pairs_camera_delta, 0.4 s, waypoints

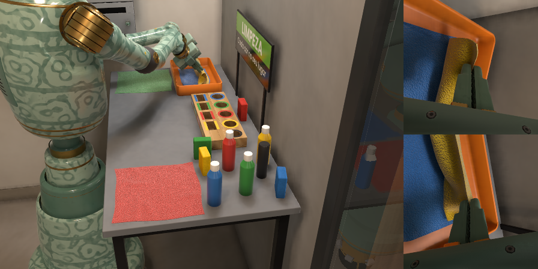R -10 -289 1753, 55 43 72, 76 -62 -21, 2. L -35 -370 1897, 49 34 80, 77 -61 -21, 2. Base. Camera 763, 0 -85 -52

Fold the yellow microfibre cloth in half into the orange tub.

R: position x=-18 y=+15 z=+6 rotation rx=-0.8 ry=-1.4 rz=+3.2 grip=-1 | L: position x=-18 y=+15 z=+6 rotation rx=-0.2 ry=-2.1 rz=+3.0 grip=-1 | base forward=+0 left=+0 turn_left=+0.0
